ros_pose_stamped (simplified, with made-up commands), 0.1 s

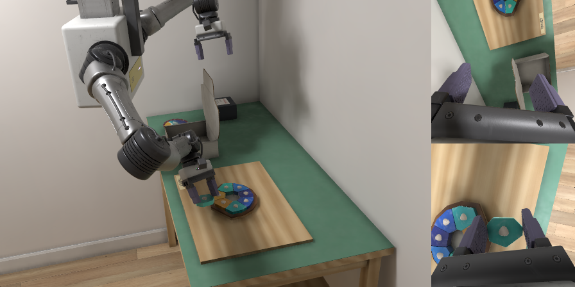R 330 -335 103, 33 -47 -82, -81 -58 0, 56. L 369 10 456, 13 -24 -96, -96 20 -18, 94. Base. Camera 437 -1509 877, -5 89 -45, 100 3 -5
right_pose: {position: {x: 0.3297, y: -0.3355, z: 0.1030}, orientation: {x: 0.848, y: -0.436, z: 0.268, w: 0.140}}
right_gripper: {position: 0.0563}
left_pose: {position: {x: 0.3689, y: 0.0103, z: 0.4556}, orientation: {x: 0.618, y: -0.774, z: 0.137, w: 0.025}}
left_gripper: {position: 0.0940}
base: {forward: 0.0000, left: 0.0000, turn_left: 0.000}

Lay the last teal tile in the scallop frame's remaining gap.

right_pose: {position: {x: 0.3467, y: -0.3178, z: 0.1046}, orientation: {x: 0.893, y: -0.334, z: 0.283, w: 0.108}}
right_gripper: {position: 0.0484}
left_pose: {position: {x: 0.3688, y: 0.0101, z: 0.4554}, orientation: {x: 0.618, y: -0.774, z: 0.137, w: 0.025}}
base: {forward: -0.0002, left: -0.0001, turn_left: 0.000}
